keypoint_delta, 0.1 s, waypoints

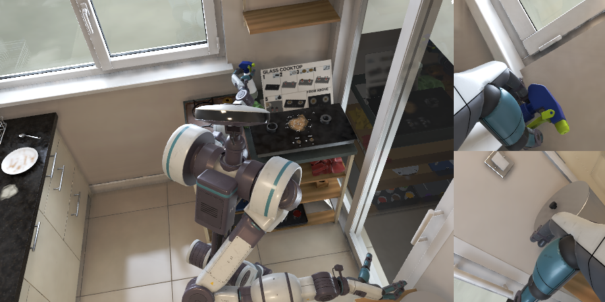R 477 1410 629, 71 17 68, 67 12 -73, 119, tips 21 -14 152, 30 130 154, 6 130 155. L 13 1425 1911, 54 1 84, 84 -9 -54, 46, tips 22 -18 153, 30 -84 155, 6 -86 154. Base. Camera 1660, -6 74 67, 100 8 0

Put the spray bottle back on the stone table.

R499499500500501499500501499t500500500i500500500m500500500 L500519505487527508513517491t502491499i500507499m500502500 B500500500
